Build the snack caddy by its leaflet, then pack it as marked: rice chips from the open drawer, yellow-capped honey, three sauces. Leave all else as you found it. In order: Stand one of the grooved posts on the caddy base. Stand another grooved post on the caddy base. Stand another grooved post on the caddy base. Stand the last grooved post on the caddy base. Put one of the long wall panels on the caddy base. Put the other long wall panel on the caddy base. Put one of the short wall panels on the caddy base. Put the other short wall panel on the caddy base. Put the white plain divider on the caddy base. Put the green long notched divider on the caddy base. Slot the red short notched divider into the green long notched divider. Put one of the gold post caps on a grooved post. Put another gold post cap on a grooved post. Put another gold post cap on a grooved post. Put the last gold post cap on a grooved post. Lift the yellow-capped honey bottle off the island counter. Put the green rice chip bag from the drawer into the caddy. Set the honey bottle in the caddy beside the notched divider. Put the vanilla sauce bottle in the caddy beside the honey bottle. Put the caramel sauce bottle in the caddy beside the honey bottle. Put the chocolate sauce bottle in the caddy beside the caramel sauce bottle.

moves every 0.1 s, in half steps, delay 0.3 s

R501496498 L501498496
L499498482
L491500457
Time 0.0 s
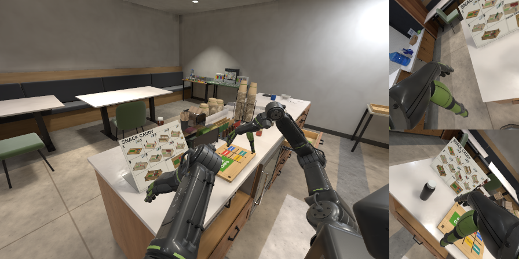C526 R558600418500600500409500542096t515488623i521606624m504606625r487607622l472604602e634603401 L485605341501600500591500459096t515512623i521394624m504394625r487393622l472396602e492572257

L485500429
R498496494 L479502410
L476502399
L477502396e484508405
L477502398e492508404
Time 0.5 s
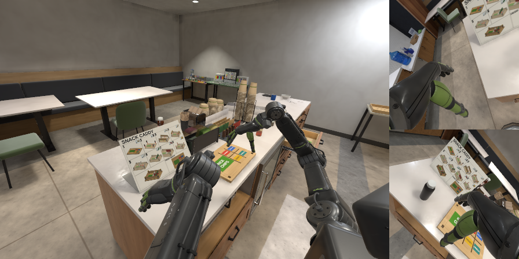C526 R558600418500600499409500542096t515488623i521606624m504606625r487607622l472604602e634603401 L482605328500600501591500459096t515512623i521394624m504394625r487393622l472396602e487573244

Re495508504 L478502400
L477502398
L477504398
L477504396498500501500
L477502396
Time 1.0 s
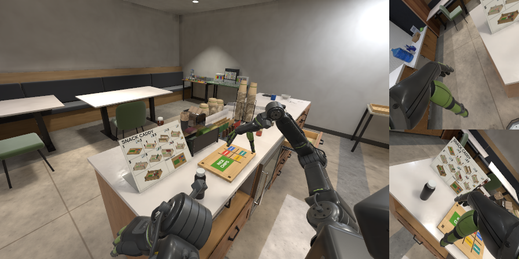C526 R558600418500600499409500542096t515488623i521606624m504606625r487607622l472604602e634603401 L476607301500600501591500459096t515512623i521394624m504394625r487393622l472396602e485578216

L477502398
L476504399
R501498498 L476504401e541528414
L479504404
L484502419498502501500
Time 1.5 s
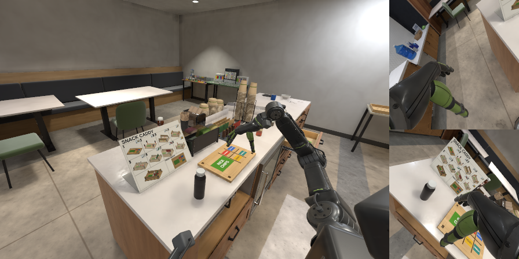C526 R558600418500600499409500542096t515488623i521606624m504606625r487607622l472604602e634603401 L469608273500600501591500459096t515512623i521394624m504394625r487393622l472396602e491587191

L488502439
L490500459
L492500475
L496498487
L500498494
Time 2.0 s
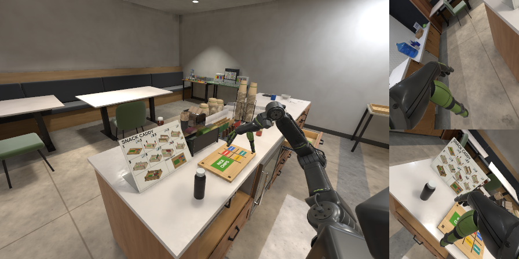C526 R558600417500600500409500542096t515488623i521606624m504606625r487607622l472604602e634603401 L465609254500600500591500458096t515512623i521394624m504394625r487393622l472396602e500593175

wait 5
L501498498
hold
hold
L499498498
B500498500
B499495501
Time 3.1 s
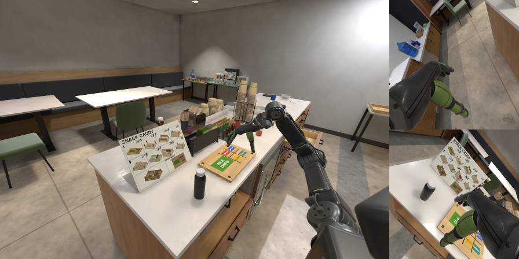C526 R558600417500600500409500542096t515488623i521606624m504606625r487607622l472604602e634603401 L464609252500600500591500458096t515512623i521394624m504394625r487393622l472396602e501594174

B497489503
B496483504
B495477505
B494472506
L505496503500500500500 B494467507
B493463508
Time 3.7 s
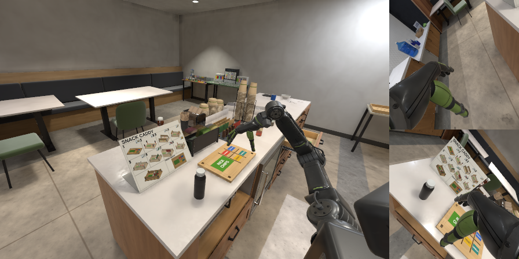C526 R560600421500600500409501541096t515488623i521606624m504606625r487607622l472604602e637603408 L467609255500600500591500459096t515512623i521394624m504394625r487393622l472396602e507594179

B491459509
B490454510
B490450511
B490447512
L501498504 B489444513
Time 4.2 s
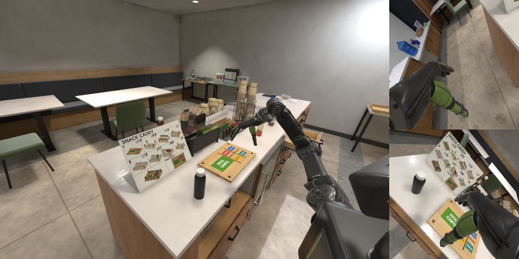C526 R567600437500600500408501538096t515488623i521606624m504606625r487607622l472604602e645603427 L480609268500600500592500461096t515512623i521394624m504394625r487393622l472396602e522594194

B488441513
B488438513
B488437514
B487436515
B487435515
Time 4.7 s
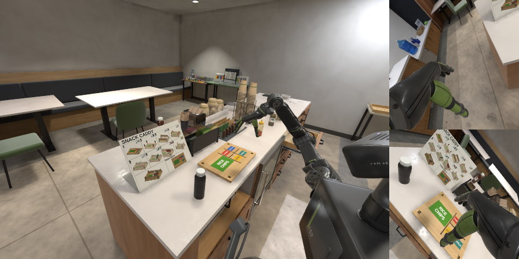C526 R579600464500600500406500534096t515488623i521606624m504606625r487607622l472604602e656603455 L501609291500600500594500466096t515512623i521394624m504394625r487393622l472396602e545594217

B487435514
B487435514
B487436514
B487437514
B487439514
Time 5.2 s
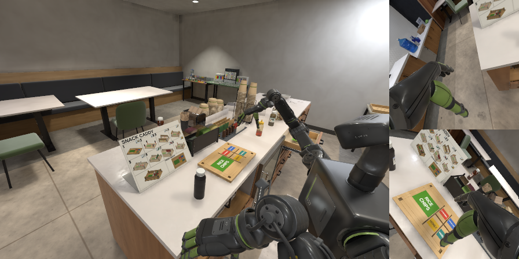C526 R590600493500600500404500528096t515488623i521606624m504606625r487607622l472604602e667603488 L521609316500600500596500472096t515512623i521394624m504394625r487393622l472396602e569594244

B488440513
B489443512
B490447512
B490450511
B490453510
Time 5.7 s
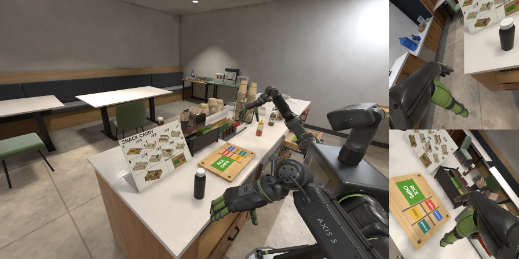C526 R598600521500600500403500523096t515488623i521606624m504606625r487607622l472604602e676603520 L539609340500600500597500477096t515512623i521394624m504394625r487393622l472396602e590594271

B491458509
B493463509
B494467508
B494472506
B495477505
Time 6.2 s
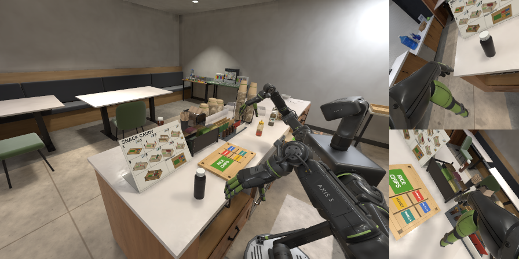C526 R603600540500600499402500520096t515488623i521606624m504606625r487607622l472604602e681603543 L550609357500600500598500480096t515512623i521394624m504394625r487393622l472396602e605594291

B496483504
B497488502
B499494501
hold
hold
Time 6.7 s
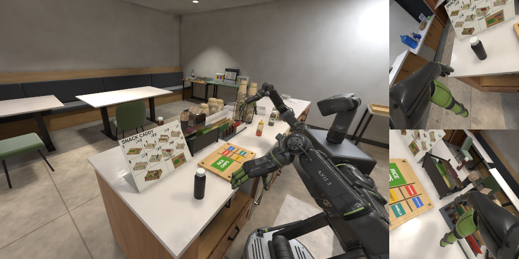C526 R606600551500600499402500518096t515488623i521606624m504606625r487607622l472604602e683603554 L556609367500600500598500482096t515512623i521394624m504394625r487393622l472396602e612594301

hold
hold
hold
hold
hold
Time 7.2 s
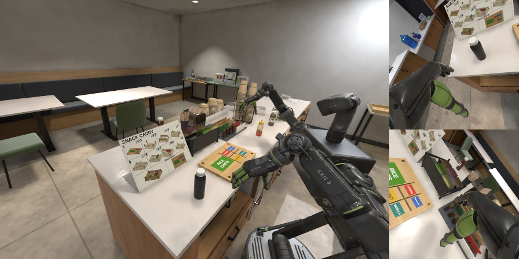C526 R605600551500600500402501518096t515488623i521606624m504606625r487607622l472604602e683603555 L556609367500600500598500482096t515512623i521394624m504394625r487393622l472396602e612594301

hold
hold
Ri499500500m500493500r500499500
Ri497500500m500467494r500480501l501492504
Ri495500500m501444473r501448487l503463506
Ri495500500m502448456r502437457l507439486
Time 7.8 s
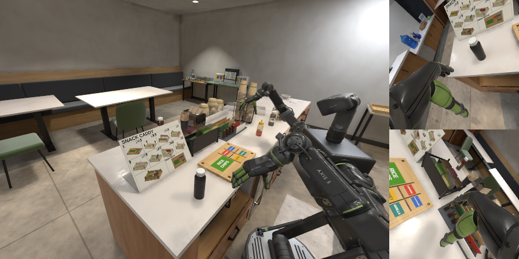C526 R605600551500600500402500518096t515488623i521606624m504602625r487606622l472604602e683603555 L557609367500600500598500482096t515512623i521394624m504394625r487393622l472396602e612594301

Rm501471460r502456447l507445457
Rm501491478r502484459l505472452
Rm501498493r501498486l501496471
Rm501499494r500500498l500501491
Rm500500495r500500498l500500498
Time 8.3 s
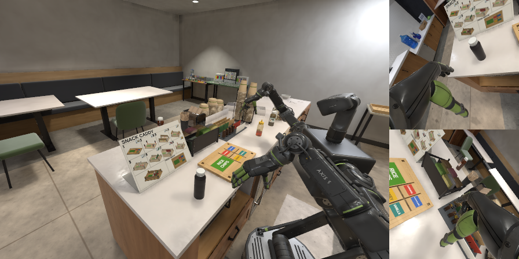C526 R605600551500600500402500518072t515488623i515605624m506544580r490540572l480538570e683603555 L557609367500600500598500482096t515512623i521394624m504394625r487393622l472396602e612594301

R500498500t500503501i500494501r500501496l500500498
R496508516500504500500t500512502i500483502e478526503
R495520537500512500500t500511501i500483501e460552506 Le498502501
R489534560500518500500t500513500i500487500e469554501
R485544576500522500500t500509500i500489500e485540498
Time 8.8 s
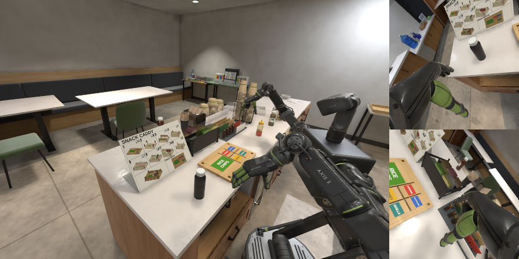C526 R605601552500600500402500519065t515491624i515598625m506544574r490540566l479539560e681605555 L557609367500600500598500482096t515512623i521394624m504394625r487393622l472396602e612594301

R483546582500524500500t500511500i500487500
R486544586502524499500t500513500i500487500
R484546584502524499500t500511500i500495500
R484546584502526501500t500510500i500496500
R484548586502526501500t500499500
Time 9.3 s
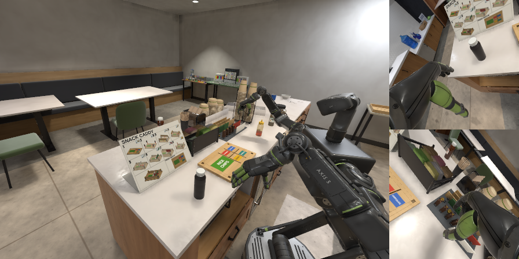C526 R601612573500600499407501538035t515510625i515576625m506544574r490540566l479539559e676616555 L556609367500600500598500482096t515512623i521394624m504394625r487393622l472396602e612594301

R482548587502526501500t500510498i501485497m500500498r500500498l500500499
R483548582502524501500t500504500i500499500m501500500r500500501l500500501e483508499
R485550574502522501500m500500501r500500501l500500501
R488558552502516499500r500500501l500500501
R494562529502510499500
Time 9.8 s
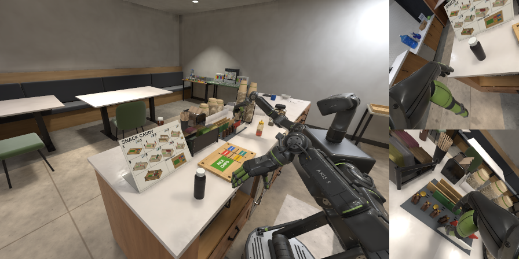C526 R597626596500600499419501558018t515522624i516566624m506543573r490540565l479539559e674618555 L557609367500600500598500482096t515512623i521394624m504394625r487393622l472396602e612594301

R499556511
R501546502
R501530498502500501500
R501518498
hold
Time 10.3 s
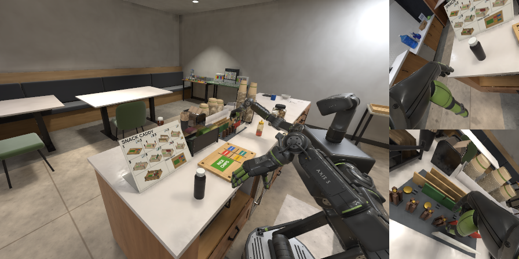C526 R595643604500600500424501565022t515521625i515572625m506543575r490540566l478539560e673624554 L556609367500600500598500482096t515512623i521394624m504394625r487393622l472396602e612594301

R499500498
hold
hold
hold
hold
hold
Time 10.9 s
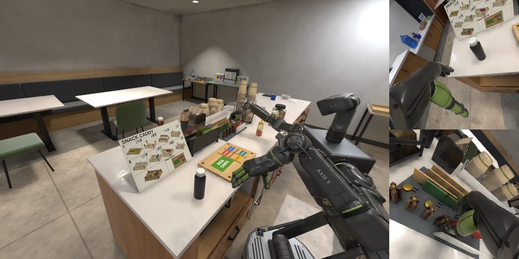C526 R595645604500600500424500565022t515521625i515572625m506543575r490540566l478539560e673626553 L556609367500600500598500482096t515512623i521394624m504394625r487393622l472396602e612594301

R503494495
R503492495
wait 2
R501500498
R501518498
R501534498
R501538498
R501532498
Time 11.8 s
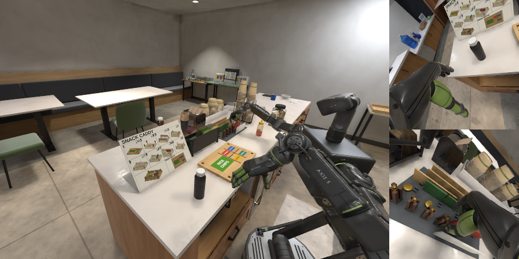C526 R595645604500600500424500565022t515521625i515572625m506543575r490540566l478539560e674626553 L556609367500600500598500482096t515512623i521394624m504394625r487393622l472396602e612594301

R501524498
R501514498
hold
hold
hold
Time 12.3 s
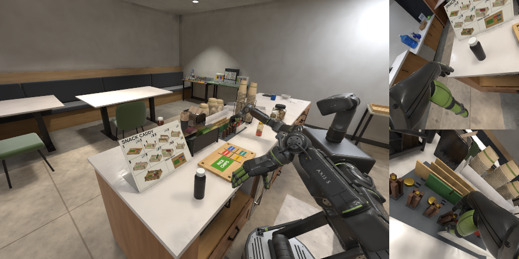C526 R595655604500600500424500565022t515521625i515572625m506543575r490540566l478539560e675631552 L556609367500600500598500482096t515512623i521394624m504394625r487393622l472396602e612594301

Rt500507500i500495500
hold
R502498499
Rt500506500i500495500
Ri500495500
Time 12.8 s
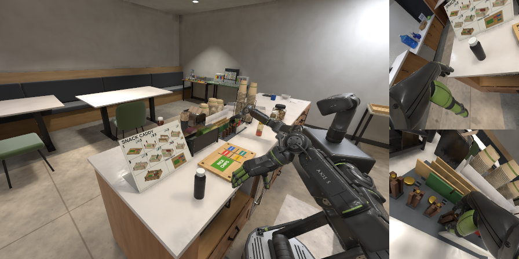C526 R595655604500600500424500565015t515526625i516569625m506543575r490540566l478539560e675631552 L556609367500600500598500482096t515512623i521394624m504394625r487393622l472396602e612594301

Rt500505500i500495500
Rt500502499i500498499
Rt500506498i500495498m500500499r500500499l501500499
Rt501510497i501490497m500500497r500500497l501500497
Rt501512496i501489497
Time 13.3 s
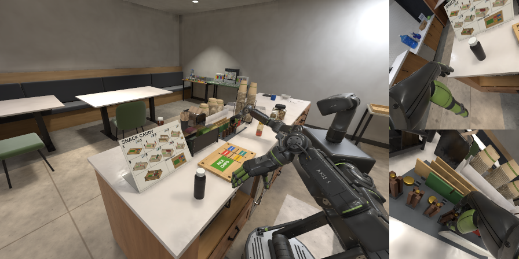C526 R595655604500600500424500565009t515530625i516565626m506543575r490540566l478539560e675631552 L556609367500600500598500482096t515512623i521394624m504394625r487393622l472396602e612594301

Rm500500497r500500497l501500497
Rm500500497r500500497l501500497
Rm500500497r500500497
Rm500500497r500500497l500500498
Rm500500497r500500497l500500498
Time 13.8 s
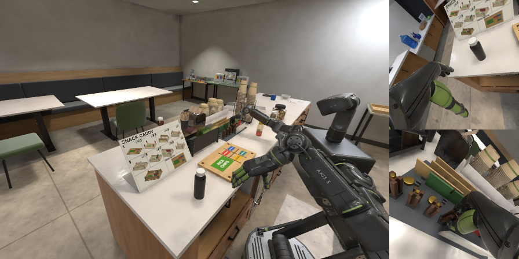C526 R595655604500600500424500565008t515532624i515564625m506544571r490540562l479539556e675631552 L556609367500600500598500482096t515512623i521394624m504394625r487393622l472396602e612594301

hold
R501494498m500500497r500501497l500501498
R501490498
R501474498m500500497
R503452497
R503426497t500511497i502489497m500501498r499501499l500501499
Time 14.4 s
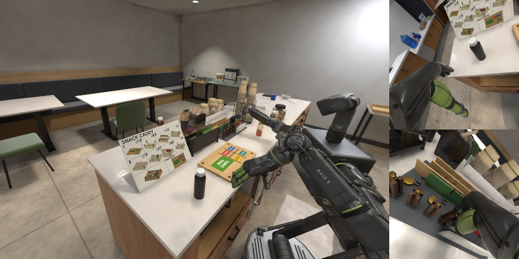C526 R595655604500600500424500565008t515532624i515564625m506544566r491541557l479540552e675631552 L556609367500600500598500482096t515512623i521394624m504394625r487393622l472396602e612594301

R503404495500498500500
R505402482500492500500
R510416457500480500500r500502499l500501499
R512440436500470500500
R515462424500466500500
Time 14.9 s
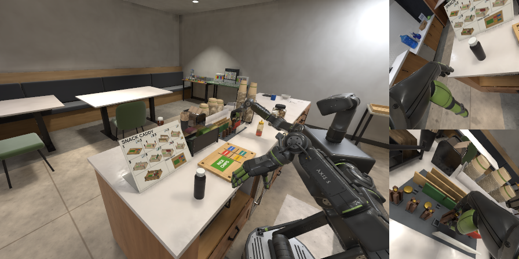C526 R595635603500600500422500563008t515532624i516564625m506545563r490541556l478541551e673621554 L556609367500600500598500482096t515512623i521394624m504394625r487393622l472396602e612594301

R515476420500464500500
R514482421498462501500
R514486423498462501500
R516492422499464498500
R515496420499464498500
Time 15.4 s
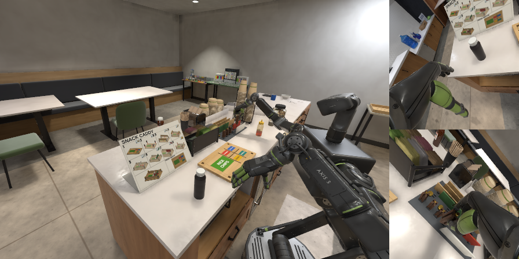C526 R599625584500600501407499536008t515532624i516564625m506545563r490543556l478542550e675623554 L557609367500600500598500482096t515512623i521394624m504394625r487393622l472396602e612594301

R514498421498462501500e507516496
R514500421498462501500e516508497
R516498422499462498500e518500499
R516498422499462498500e512502498
R514500421498464501500e508506498
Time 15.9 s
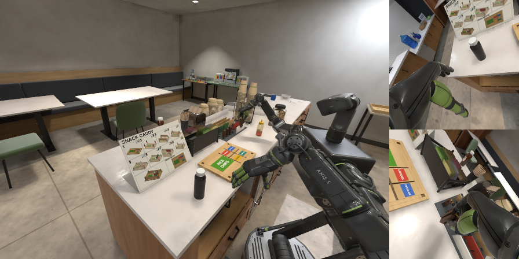C526 R602624563500600501400500502008t514532624i516564625m506545563r490543556l478542550e677629552 L556609367500600500598500482096t515512623i521394624m504394625r487393622l472396602e612594301

R514500421498464501500e510502499
R514500423498462499500t502510497e511492501
R514502423498462499500e504496501
R514506423500464500500e500502500
R514512423498464501500
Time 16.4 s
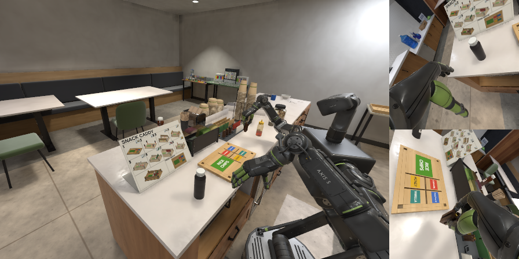C526 R606624542500600501405500467008t515532624i516564625m506545563r490543556l478542550e679629552 L556609367500600500598500482096t515512623i521394624m504394625r487393622l472396602e612594301

R514518423498464501500
R514524423498464501500
R514528423500464500500
R513538431500468500500
R509552447498474501500
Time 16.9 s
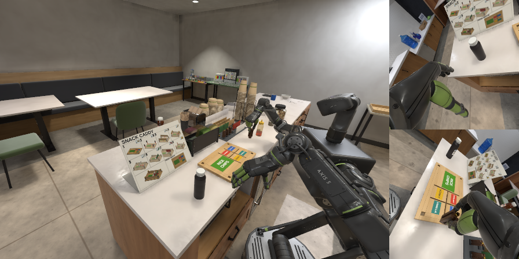C526 R610629519500600501424500435008t515532624i516564625m506545563r490543556l478542550e679631552 L557609367500600500598500482096t515512623i521394624m504394625r487393622l472396602e612594301

R507560467498484499500
R504556486
R501544498500498500500
R500528500
R500514500
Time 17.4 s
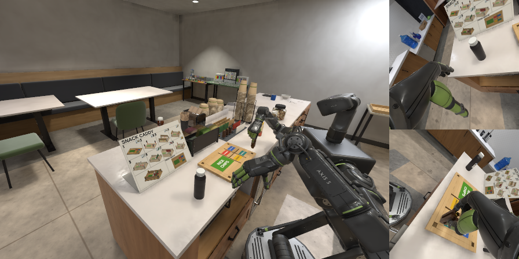C526 R612644508500600500436500423008t515532624i516564625m506545563r490543556l478542550e679640548 L556609367500600500598500482096t515512623i521394624m504394625r487393622l472396602e612594301

hold
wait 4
R502500499
hold
hold
R500498500
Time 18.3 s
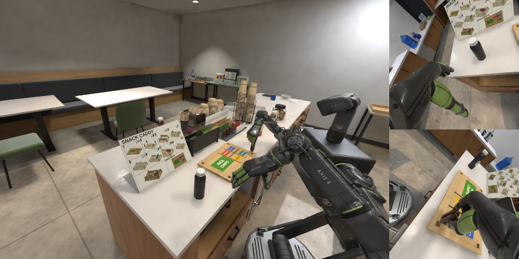C526 R611647509500600500436500423008t515532624i516564625m506545563r490543556l478542550e680643546 L557609367500600500598500482096t515512623i521394624m504394625r487393622l472396602e612594301

hold
R502500501499500502500
R513508509494500508500
R521518514491500513500
R518520511495500510500
R507514504
R500506500t501509498i501491497
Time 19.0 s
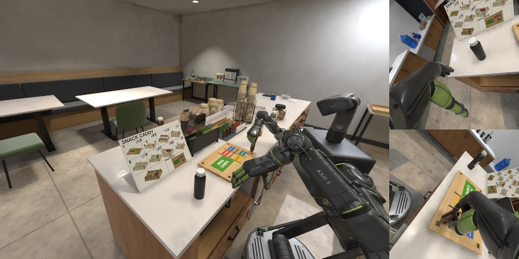C526 R613649510495600496437494423008t515532624i516564625m506545563r490543556l478542550e684651541 L556609367500600500598500482096t515512623i521394624m504394625r487393622l472396602e612594301

R499504498t500505499i500494498l500500501
R500506500t500504499i500496499m500500501r500499502l501499502
R502508499m500499502
R502510499m500499503r500499503l501499502
R502512499
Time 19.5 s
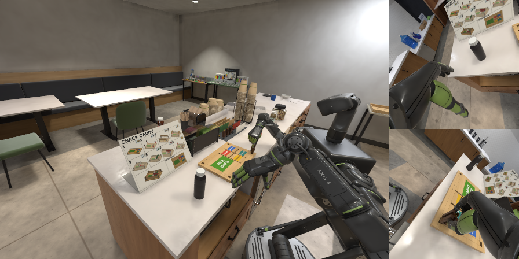C526 R614652511493600496437493423009t515531624i515564625m506545563r490543556l478542551e685654539 L556609367500600500598500482096t515512623i521394624m504394625r487393622l472396602e612594301

R500510500
R499508498
hold
R502502499
Rt501505499i501493498
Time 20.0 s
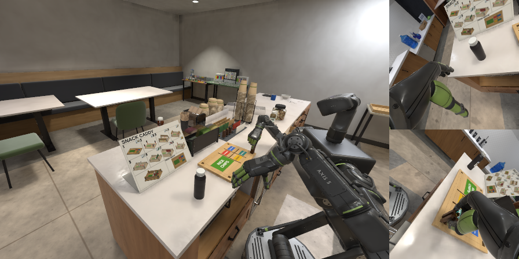C526 R614655511493600496437493423008t515531624i515565625m506544566r490542559l479541553e687656537 L557609367500600500598500482096t515512623i521394624m504394625r487393622l472396602e612594301

Ri501494499
Rt501504499i501495499
R500500500t500501500i500499500
R500498500t500499500i500501500
Rt500497500i500503500
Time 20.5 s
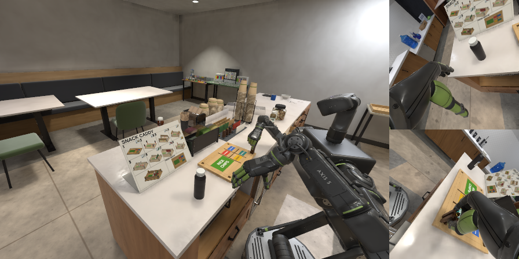C526 R614655511493600496437492423008t515531624i515565625m506544566r490542559l479541553e687656537 L557609367500600500598500482096t515512623i521394624m504394625r487393622l472396602e612594301

R502496499t500495500i500505500
R502488499t500491500i500508500m500499503r500499503l500499502
R500476500i500505500m500500505r500499505
R500456500t500495500i500502500m500500506
R501438504500502500500m500500505r500499503l500500502
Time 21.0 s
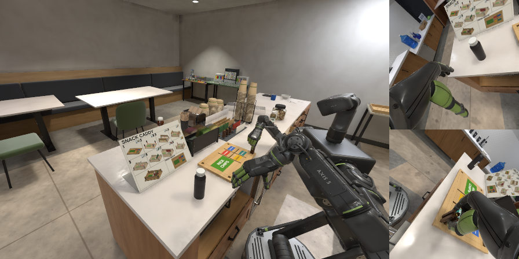C526 R614655511493600496437493423014t515527624i515569625m506544566r490542559l479541553e686655538 L557609367500600500598500482096t515512623i521394624m504394625r487393622l472396602e612594301

R497424518500510500500r500500502
R490420535499518498500m500500502r500500502
R484440551499528498500l500500502
R479464561498534499500
R479478567498538499500
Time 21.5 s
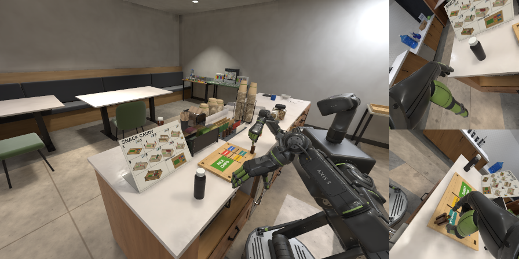C526 R613639514493600497433493426022t515521624i515573625m506543573r490540565l478540557e681643546 L557609367500600500598500482096t515512623i521394624m504394625r487393622l472396602e612594301

R479482567499538498500l501500501
R479486567501538498500
R479490567502538499500
R478494565502538499500l500499501
R478498565501536498500
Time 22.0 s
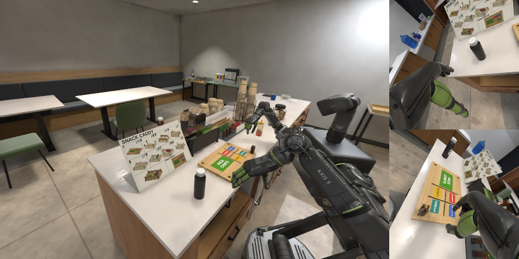C526 R608631531494600497412494452022t515521624i515573625m506543574r490541566l479540558e681637549 L557609367500600500598500482096t515512623i521394624m504394625r487393622l472396602e612594301

R479498567499536498500
R479498567499538498500
R478498565502538499500
R478498565502538499500
R478498565502538499500
